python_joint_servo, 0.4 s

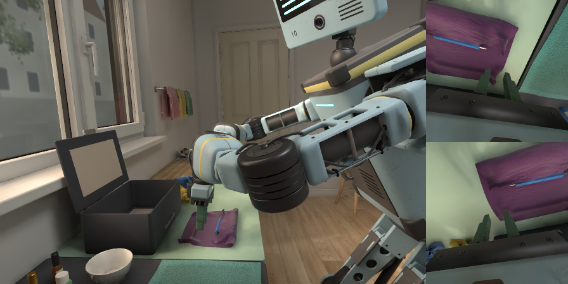R joints 96 24 -82 92 65 -88 68, 534 -89 63, 13 -1 -99, 1 100 -1, 29. L joints 96 28 -81 95 66 -88 65, 529 114 63, 12 0 -99, 2 100 0, 29. Torso joints 409. Base. Camera 390 794 389, 14 -98 -14, -99 -13 -5
right.servo_j([1.679, 0.415, -1.425, 1.609, 1.130, -1.542, 1.180])
right.gripper.move(0.029)
left.servo_j([1.670, 0.491, -1.413, 1.663, 1.145, -1.531, 1.126])
left.gripper.move(0.029)
torso.move(0.409)
base.move(0.000, 0.000, 0.000)

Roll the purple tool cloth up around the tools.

right.servo_j([1.696, 0.379, -1.423, 1.549, 1.071, -1.501, 1.147])
left.servo_j([1.686, 0.470, -1.406, 1.596, 1.078, -1.491, 1.103])
